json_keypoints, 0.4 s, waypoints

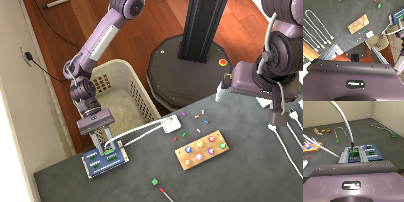R 658 -247 813, 79 58 -21, 58 -81 -4, 30. L 540 90 1109, 0 0 -100, 0 -100 0, 110. Camera 791 -73 1652, -36 -8 -93, -20 98 0
{"right": {"points": [563.9, -316.2, 838.4, 643.8, -226.3, 814.5, 673.0, -266.9, 812.3]}, "left": {"points": [540.0, 89.8, 1229.0, 539.9, 24.7, 1109.0, 539.9, 154.7, 1108.9]}}

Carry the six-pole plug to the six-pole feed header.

{"right": {"points": [560.8, -314.6, 832.0, 649.2, -237.6, 804.5, 661.3, -254.3, 804.2]}, "left": {"points": [541.5, 87.5, 1228.5, 541.3, 22.6, 1108.5, 541.2, 152.6, 1108.6]}}
